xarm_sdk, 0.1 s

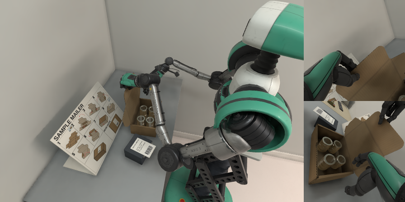R 492 -171 151, 19 10 -98, 40 90 17, 68, tips 14 5 124, 24 88 126, 6 88 126, -10 40 66, -22 39 59. L 550 8 296, 34 -17 -92, -93 11 -36, 0, tips 16 -38 124, 22 -55 126, 5 -49 122, -10 -40 63, -21 -39 57. Base. Camera 157 614 878, 28 -67 -69, -92 -40 2
right.set_servo_cartesian([491.7, -171.4, 151.2, 170.1, 7.8, 154.9])
right.set_gripper_position(602)
right.move_thumb(14.5, 5.2, 124.3)
right.move_index(24.1, 88.1, 125.5)
right.move_middle(6.0, 88.2, 125.8)
right.move_ring(-10.0, 40.0, 65.7)
right.move_little(-21.6, 39.5, 59.2)
left.set_servo_cartesian([550.0, 7.9, 295.6, -158.7, -7.0, -99.6])
left.set_gripper_position(0)
left.move_thumb(15.8, -38.3, 124.1)
left.move_index(21.9, -55.0, 126.2)
left.move_middle(4.9, -49.0, 122.3)
left.move_ring(-9.9, -39.9, 62.7)
left.move_little(-20.9, -39.5, 56.7)
base.move(0.0, 0.0, 0.0)

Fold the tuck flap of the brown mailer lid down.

right.set_servo_cartesian([491.7, -171.3, 151.2, 170.1, 7.8, 154.9])
right.move_thumb(14.6, 5.3, 124.3)
right.move_index(24.1, 88.0, 125.5)
right.move_middle(6.0, 88.4, 125.8)
right.move_ring(-10.0, 40.1, 65.8)
right.move_little(-21.5, 39.2, 59.1)
left.set_servo_cartesian([549.1, 7.8, 296.4, -157.2, -6.8, -100.3])
left.move_thumb(18.4, -65.2, 111.7)
left.move_index(19.8, -38.2, 119.3)
left.move_middle(4.9, -42.4, 118.0)
left.move_ring(-9.9, -39.9, 60.3)
left.move_little(-20.1, -39.4, 55.6)
base.move(0.2, 0.1, 0.0)
